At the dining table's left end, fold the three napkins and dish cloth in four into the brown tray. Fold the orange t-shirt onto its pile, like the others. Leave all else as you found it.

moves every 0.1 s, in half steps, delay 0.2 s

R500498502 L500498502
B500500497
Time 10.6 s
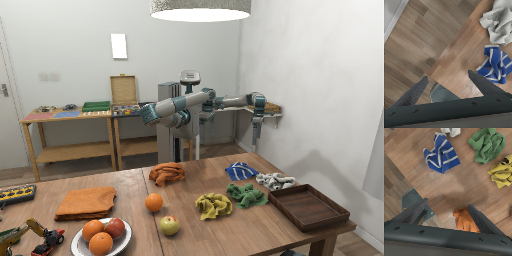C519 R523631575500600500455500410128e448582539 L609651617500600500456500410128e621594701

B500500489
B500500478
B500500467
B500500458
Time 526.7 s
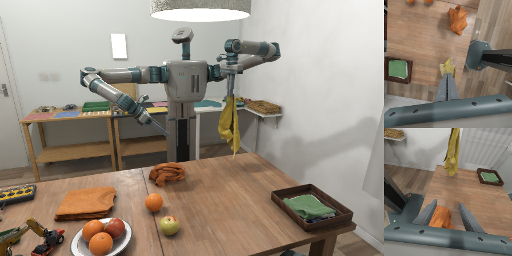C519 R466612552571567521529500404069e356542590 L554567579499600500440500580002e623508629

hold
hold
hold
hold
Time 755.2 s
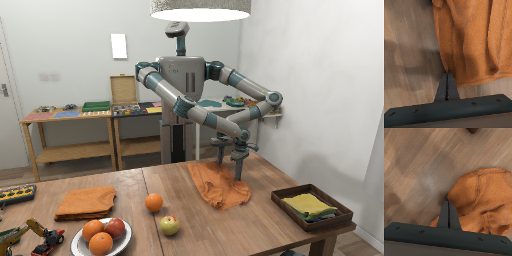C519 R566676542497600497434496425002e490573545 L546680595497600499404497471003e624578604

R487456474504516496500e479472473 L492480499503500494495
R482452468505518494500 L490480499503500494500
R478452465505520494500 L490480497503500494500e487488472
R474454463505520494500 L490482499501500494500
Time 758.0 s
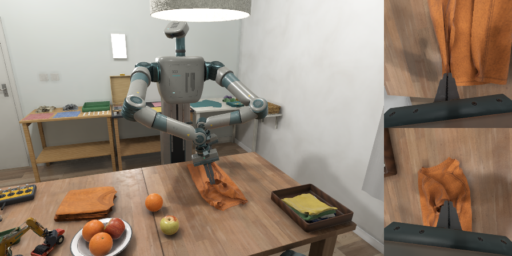C519 R527671517529596500404529500002e429572522 L533676591527596509408528472002e594584578

hold
hold
L500500502
hold
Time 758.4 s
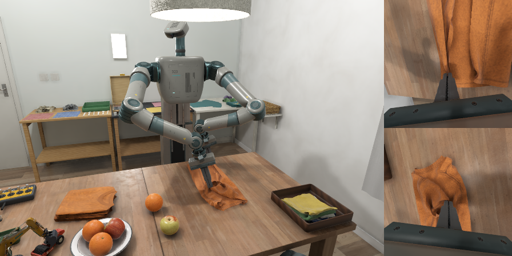C519 R525674517531595498405531505002e428573523 L533678591529595509409530472002e592585578

hold
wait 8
R502498502499500506512 L500500502500500504512
R502500502501502512526 L502500502497502510526
R502500502500502516500 L500500502496502514500e532488516
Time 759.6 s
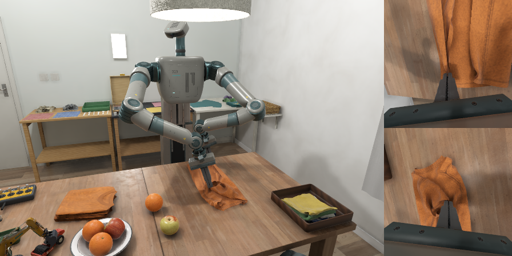C519 R525674517529596498404529505027e428573523 L533678591528596509409529472023e593585578

R498502504500500518500 L498502502494502515500
R492504503500500520500 L492504501494500519500
R486506502500500522500 L486504498494500521500
R480506500501500524500 L480504498493500523500
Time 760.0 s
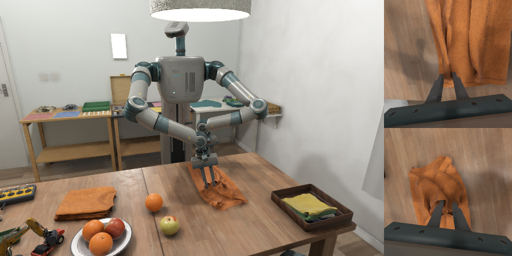C519 R525675517520598499402520506028e435571523 L532679591520598506406521472028e598584581

R476504501501500524503 L476502497493500523500
R474502501502500520503 L472502497494500519500
R474500501500500514497 L470500495494500513500
R475500503501500510500 L470500495497500512500e500502500
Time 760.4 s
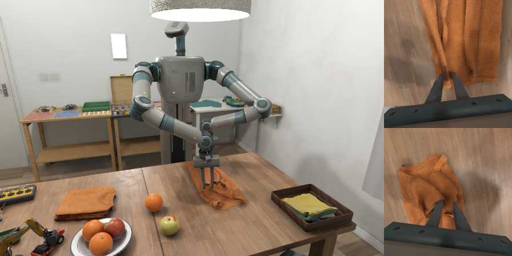C519 R521676517506600500400506506031e441570523 L529680590506600503404507471028e604585586

R478496502499500508509 L474496497497502508505
R486486500499494506500 L484486498497510506500
R494472499500488502511 L492472499498518502503
R498454498500482502500e501468492 L496456500500524502500
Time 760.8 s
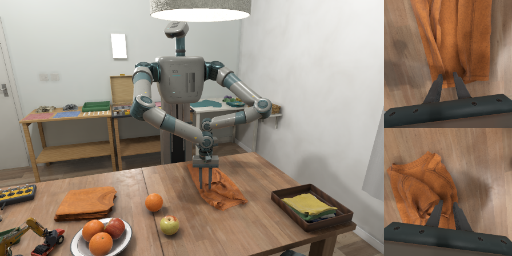C519 R518676517500600500400500505037e442569523 L524679589501600501404501473033e604585586

R498440496500482500507e497456488 L498442500500528500503
R500430496500480500500 L498434500500528500500
R501430494500480500510 L500434500500530500506
R503434494500480500500 L502440498502532500500
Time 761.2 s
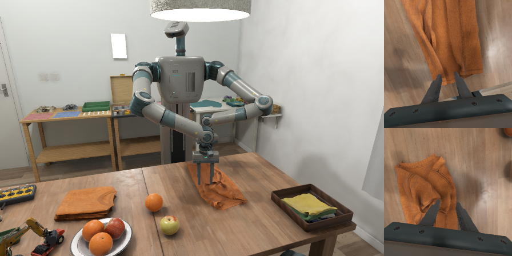C519 R518667516500600499400500494050e441562521 L524670589500600500401500489040e604578582

R505440491500480500510 L508450499502536500506e504438478
R507446491500478500500 L514456500500538500500
R511448489500478500510 L522460500500540500506
R513448487500476500500 L530460501500540500500
